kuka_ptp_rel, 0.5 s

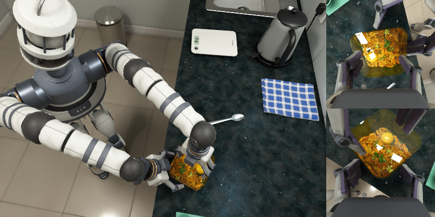R joints 140 -18 28 52 16 -48 -56, 522 156 936, 15 57 -81, 97 -26 0, 100. L joints 143 -8 -18 44 19 -85 -78, 543 215 972, 0 0 -100, -95 -32 0, 95. Torso joints 411. Camera 693 -20 1766, -42 30 -86, 58 81 0

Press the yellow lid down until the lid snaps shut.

R: PTP_REL {A1 -0.52, A2 -0.40, A3 -0.18, A4 -1.21, A5 -0.10, A6 -0.54, A7 0.29}
L: PTP_REL {A1 -1.36, A2 0.21, A3 0.18, A4 -0.97, A5 -0.05, A6 -0.13, A7 0.26}
L: GRIP(92.2)
